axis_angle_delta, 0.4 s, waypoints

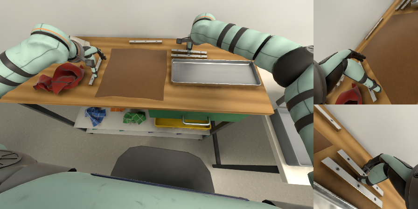R 683 -71 863, 0 0 -100, 100 2 0, 14, tips 14 25 105, 19 51 105, 5 51 105. L 471 304 930, 0 0 -100, -100 0 0, 81, tips 13 10 103, 18 -89 104, 3 -89 105. Base. Head 8 55. Camera 146 11 1313, 43 8 -90, 14 -99 -2

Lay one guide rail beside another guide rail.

right gripper: 1.9; thumb: -0.1 -0.2 0.0; index: 0.0 0.3 0.0; middle: 0.0 0.4 0.0
left position: 0.0 0.0 0.0
base: 0.0 0.0 0.0
head: 0.2 0.0
